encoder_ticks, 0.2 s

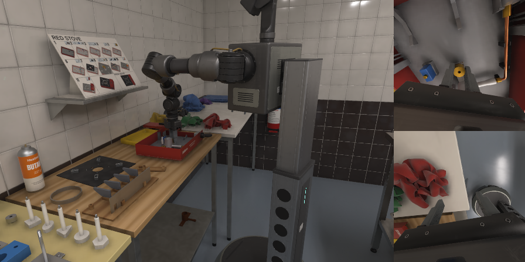R joints 102 59 -119 132 -72 -18 51, 403 -381 133, 16 -7 -98, -93 -34 -13, 76. L joints 93 8 -128 86 -53 6 -111, 534 118 43, 0 0 -100, -99 17 0, 23. Torso joints 856. Camera -444 1059 513, 62 -73 -30, -77 -64 -2
3203,2722,697,3552,1224,1843,2626,76,3109,2143,597,3030,1444,2111,783,23,856

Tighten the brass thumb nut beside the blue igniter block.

3197,2723,700,3548,1225,1840,2622,76,3109,2139,589,3025,1452,2115,680,0,858
